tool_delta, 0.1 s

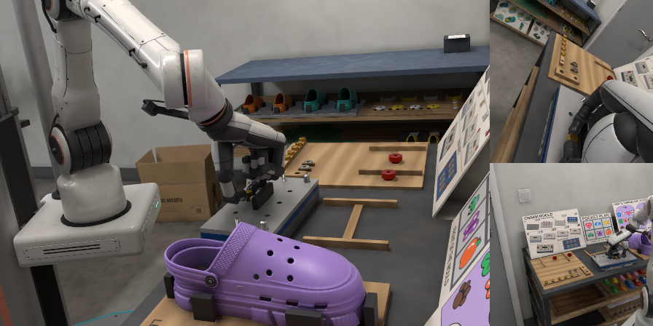R -34 378 922, 1 100 1, 64 -1 77, 2, tips 25 49 154, 26 81 156, 9 64 89, -14 61 80, -31 59 72. Base. Camera 1224, -4 31 95, 99 11 0

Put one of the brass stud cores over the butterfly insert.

R500500504500500500498t502512495i502487493m500499500r499500500l501499500 B500500500
